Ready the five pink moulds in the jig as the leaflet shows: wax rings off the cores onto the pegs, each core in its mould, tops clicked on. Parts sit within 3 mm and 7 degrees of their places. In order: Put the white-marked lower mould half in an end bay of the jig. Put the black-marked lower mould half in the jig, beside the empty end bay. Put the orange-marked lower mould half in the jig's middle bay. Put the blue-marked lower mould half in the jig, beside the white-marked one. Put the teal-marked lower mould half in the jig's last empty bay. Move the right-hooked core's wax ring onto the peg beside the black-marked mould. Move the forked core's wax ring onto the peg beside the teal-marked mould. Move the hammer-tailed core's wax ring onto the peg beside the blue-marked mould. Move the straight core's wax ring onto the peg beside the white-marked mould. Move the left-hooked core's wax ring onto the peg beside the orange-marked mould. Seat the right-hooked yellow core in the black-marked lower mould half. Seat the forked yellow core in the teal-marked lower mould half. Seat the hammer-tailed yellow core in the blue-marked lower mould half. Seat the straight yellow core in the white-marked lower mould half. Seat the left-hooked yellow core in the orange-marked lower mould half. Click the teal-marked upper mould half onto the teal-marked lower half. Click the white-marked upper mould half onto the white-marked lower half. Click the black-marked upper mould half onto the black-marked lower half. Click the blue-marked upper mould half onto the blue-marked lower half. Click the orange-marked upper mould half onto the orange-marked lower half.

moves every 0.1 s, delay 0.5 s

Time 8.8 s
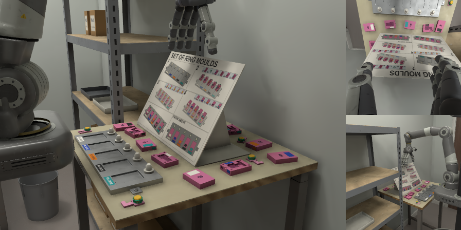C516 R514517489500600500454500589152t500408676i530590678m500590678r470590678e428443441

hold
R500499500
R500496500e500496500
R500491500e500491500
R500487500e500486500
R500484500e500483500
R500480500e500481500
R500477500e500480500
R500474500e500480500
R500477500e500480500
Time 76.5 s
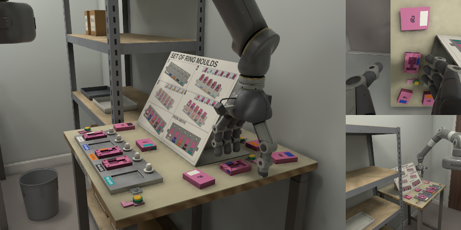C516 R543582433498600503452496588108t500433676i530564678m500564678r470564678e484442398

R499511499
R500510500
R500507500
R500504500
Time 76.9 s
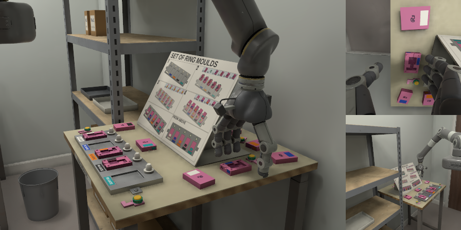C516 R543583433498600503453496588108t500433676i530564678m500564678r470564678e484442398

R500502500
hold
hold
Rt500505500i500497500m500496500r500496500
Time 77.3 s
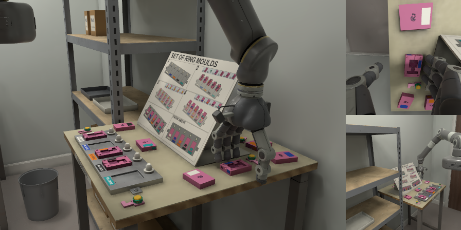C516 R542587433498600503454496589108t500433676i530564678m500564678r470564678e485445399

Rt500513500i500489500m500488500r500488500
Rt500512500i500489500
Ri500489500m500488500r500488500
Rt500505500i500488500m500488500r500488500
Rt500504500i500488500m500488500r500488500
Rt500506500i500488500m500488500r500488500
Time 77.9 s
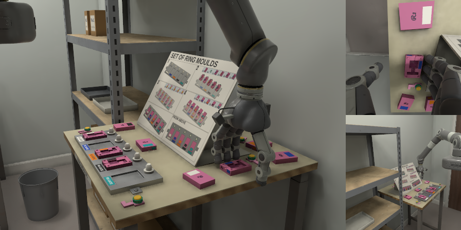C516 R542587433498600503454496588104t500435676i530563678m500562678r470562678e485445399

Rt500510500i500495500m500495500r500495500
Rt500511500i500495500m500495500r500495500
Rt500511500i500496500
Rt500502499i500496499m500496499r500496499
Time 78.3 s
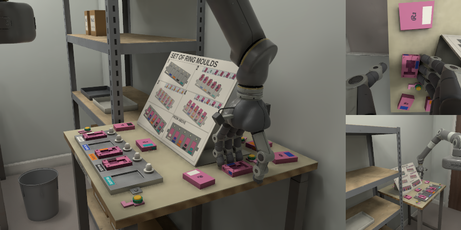C516 R542587433498600503454496588078t500445676i530548678m500547678r470547678e485445399

Rt500503500i500498500m500498500r500498500
Rt500504499i500498499m500498499r500498499
Rt500510498i500495499m500496499r500496499
Rt500515497i500492499m500493499r500493499
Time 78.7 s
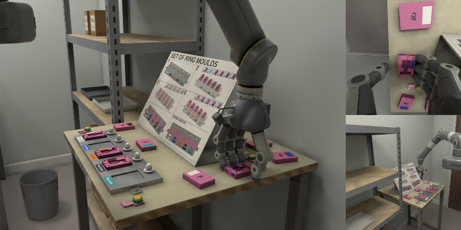C516 R542587433498600503454496588061t500455676i530540678m500539678r470539678e485445399

Rt500500501i500501501m500501501r500501501
R499500501i500503501m500503501
Rt500493502i500505501m500504501r500505501
R499500502i500502500r500502500
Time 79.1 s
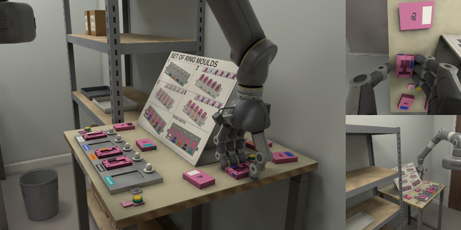C516 R542587433498600503454496588053t500460676i530536678m500536678r470536678e485445399

Rt500499500
R499500501
R499501501
hold
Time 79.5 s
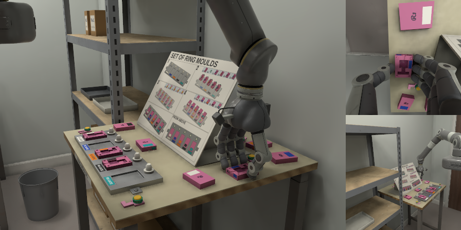C516 R542587433498600503454496588048t500463676i530535678m500535678r470535678e485445399

R500501501
R500501501
R499501501
hold
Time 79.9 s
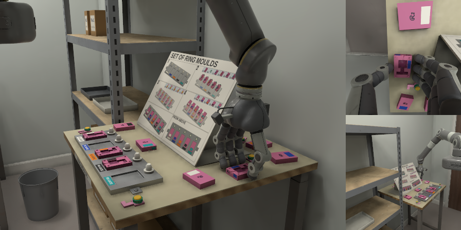C516 R542587434498600503454496588052t500461676i530537678m500536678r470536678e485445400

hold
hold
Ri500495500m500495500r500495500
hold
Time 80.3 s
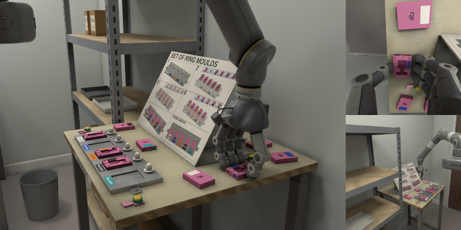C516 R542588434498600503454496589052t500461676i530537678m500536678r470536678e485445400

Ri500495500m500495500r500495500
Ri500495500m500495500r500495500
Ri500495500m500495500r500495500
Ri500495500m500495500r500495500
Ri500495500m500494500r500495500
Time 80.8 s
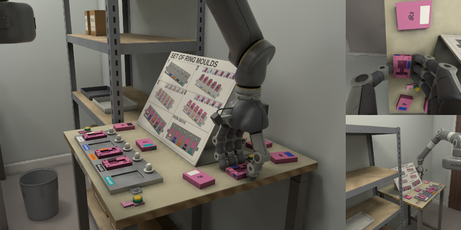C516 R542588434498600503454496588049t500461676i530533678m500533678r470533678e485445400

Rt500504499i500499499m500499499r500499499
Rt500510498i500497499m500497499r500498499
Rt500515496i500495498m500495498r500495498
R500495499t500516496i500493498m500493498r500493498
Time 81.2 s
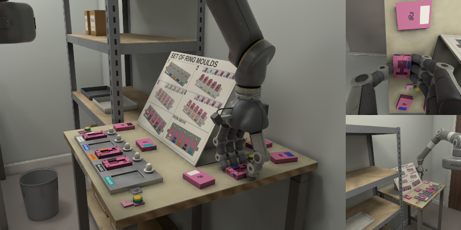C516 R542588434498600503454496588043t500461676i530527678m500527679r470527678e485445400

R499487499i500492498m500492498r500492498
R492479493
R480474483
R467473478501500500500m500492498
R455476480
R447482490
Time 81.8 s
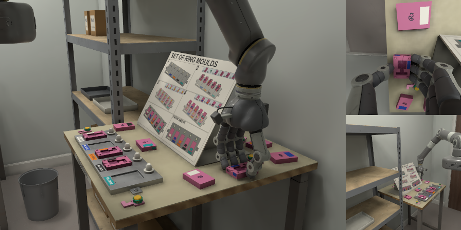C516 R542585434499600503454496588040t500464675i530527678m500527678r470527678e485443399

R443488505e484467503
R444494519
R447498530499499501500
R451500535
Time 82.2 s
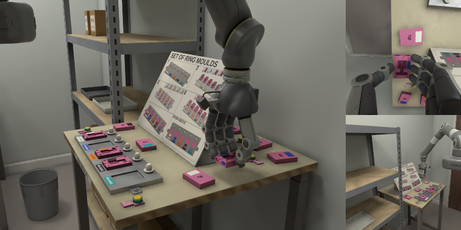C516 R528574426499600504454496589040t500464675i530527678m500527678r470527678e476427393

R456501535e502486545
R461502531
R468502524
R474501520500500501500
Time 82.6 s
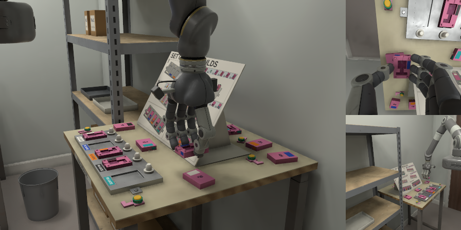C516 R503571433499600504453496588040t500464675i530527678m500527678r470527678e472413402

R477501519
R478501517499500501500
R476502518
R476502520
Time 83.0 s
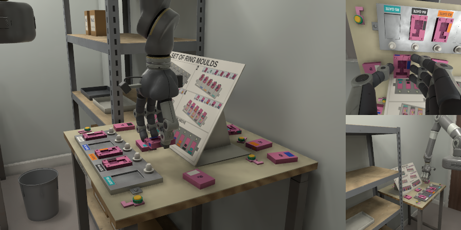C516 R486571447499600503453497588040t500464675i530527678m500527678r470527678e472407424

R475502521499500501500
R475502521e485501540
R472503521499500501500e482503542
R467504525e477505547
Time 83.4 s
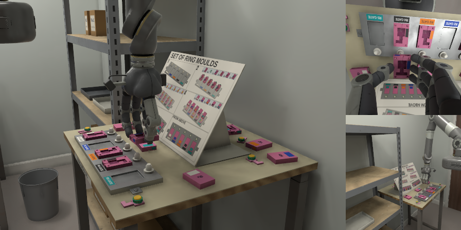C516 R476572455498600503453497588040t500464675i530527678m500527678r470527678e469405445

R464505527
R465507523
R465509516501500499500
R472511510
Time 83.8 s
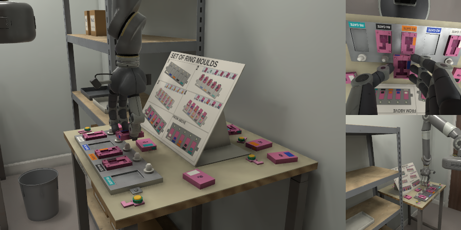C516 R464573464497600502453497588040t500464675i530527678m500527678r470527678e462405465

R483513505501500499500
R493513502
R499509501
R500505500
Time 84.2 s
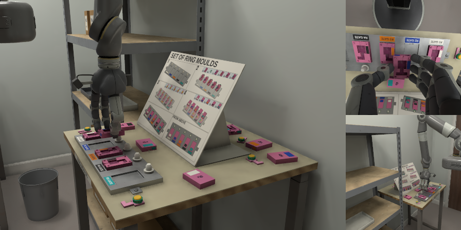C516 R449576474497600502454497588040t500464675i530527678m500527678r470527678e448409487

hold
hold
hold
R499501501500501500500
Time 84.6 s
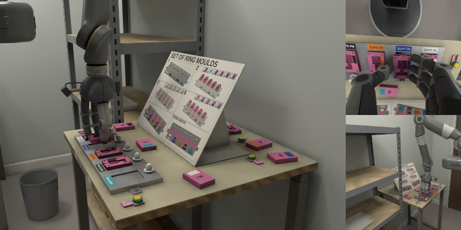C516 R444582476498600503454497588040t500464675i530527678m500527678r470527678e444416496

R498503502500502500500
R498505501
R499505500
R500504500
R500503500
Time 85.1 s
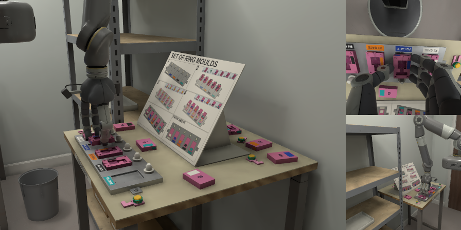C516 R444582476498600503454496589040t500464675i530527678m500527678r470527678e444417497

hold
hold
Rt500510498i500494498m500494498r500494498
R500499500t500503500i500498500m500498500r500498500
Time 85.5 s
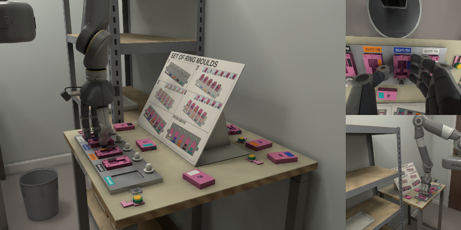C516 R443584476498600503455496589040t500464675i530527678m500527678r470527678e444419498

Rt500499500i500501500m500501500r500501500
R500498500t500498500i500502500m500502500r500502500
Rt500497500i500503500m500503500r500504500
Rt500497500i500504500m500504500r500504500
R500499500i500504500m500504500r500504500
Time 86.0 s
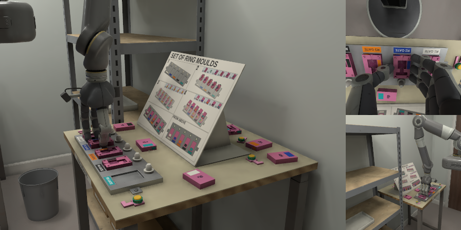C516 R443585476498600503455496589040t500464675i530527678m500527678r470527678e444420498

Rt500500499i500506500m500506500r500506500
Rt500502500i500505500
Rt500502500
R500499500t500497501i500506500m500506500r500505500
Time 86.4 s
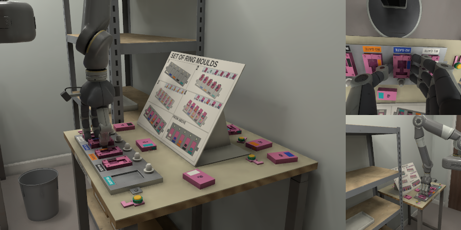C516 R443584477498600503455496589046t500461676i530530678m500530678r470530678e444419498

R501491500t500488501i500513500m500513500r500513500
R502482501500499500500t500480500i500520500m500521500r500520500
R509477506499493501500t500476500i500524500m500524500r500524500
R518476511499486502500
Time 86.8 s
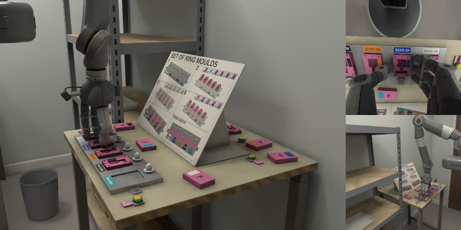C516 R443584477498600503455496589052t500460675i530536678m500536678r470536678e444419498

R522477510499482501500m500509499
R520479507500480500500
R518481508501479500500
R518481507501480500500
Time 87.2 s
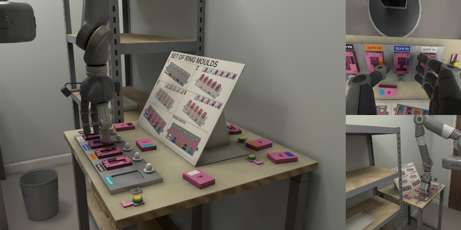C516 R444579477498600503453497588080t500448676i530551679m500552679r470551678e444411492

R518482506501481500500
R517484506501481500500
R516485506500481500500
R517483507500480500500
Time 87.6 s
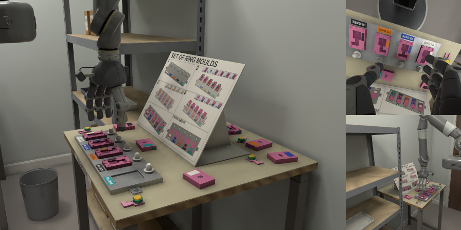C516 R453569481497600501430497571106t500434676i530564678m500564678r470564678e452400473

R520479508501475500500
R525475509501470500500
R528472510500466500500
R532469513500461500500
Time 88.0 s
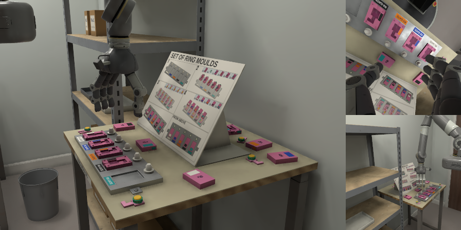C516 R460561484497600501412497547107t500434676i530564678m500564678r470564678e460397452

R534467514500459500500
R534466513500459500500
R533466513500458500500
R533466513501458500500
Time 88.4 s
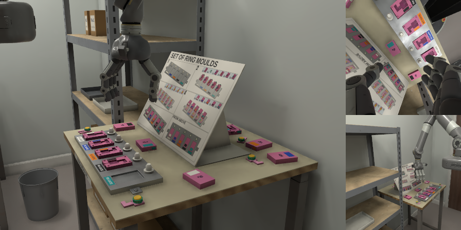C516 R470550488497600500400497506107t500434676i530565678m500564678r470564678e464397435

R534466513501459500500
R536467514500458500500e514519487
R538471516500458500500e518525492
R543477518500458500500e520529500
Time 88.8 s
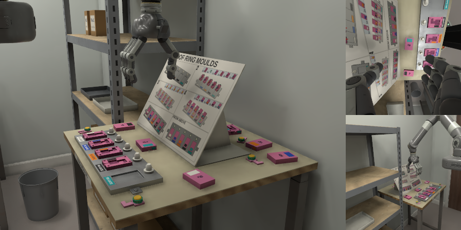C516 R486535493498600498416498445107t500434676i530565678m500564678r470564678e467400423

R547484521500459499500e522533508
R549492523500460498500
R546502521500462497500
R538515517500467496500
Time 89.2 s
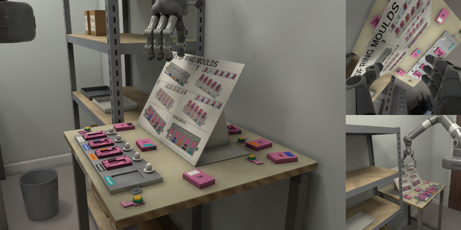C516 R501519499499600498467498406107t500434676i530565678m500565678r470564678e473408416

R529528513501472495500
R523543510502474496500
R518554507502474498500
R513560506501473502500
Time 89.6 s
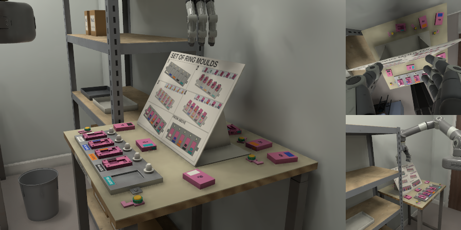C516 R522513507501600498530498404107t500434676i530565678m500564678r470564678e482424421

R509561504500470504500
R506562503498466505500
R503559502497464504500
R501554502498463502500e500546515
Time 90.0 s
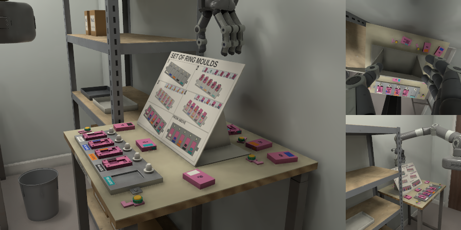C516 R536526511506600501568497427107t500434676i530565678m500564678r470564678e489442424

R500550502499465499500
R501549502501468496500
R502543503502475496500
R500532502502486497500
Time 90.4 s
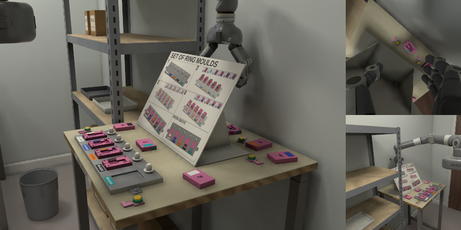C516 R540552512497600501595503468107t500434676i530565678m500564678r470564678e492464431

R498521502501494498500
R498513502
R499507502
R499503501
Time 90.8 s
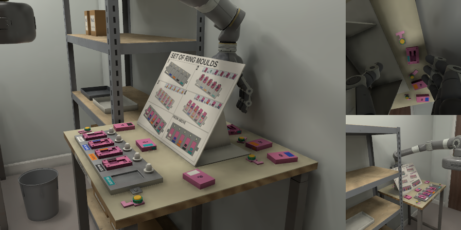C516 R542573512498600499598502518107t500434676i530565678m500564678r470564678e490479433

hold
hold
hold
R502503501
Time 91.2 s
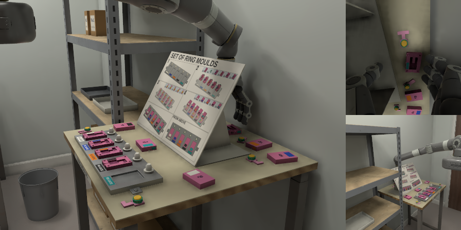C516 R542581512500600500596500527107t500434676i530565678m500564678r470564678e490483434

R503505501
R502509500
R501511500
R500509500
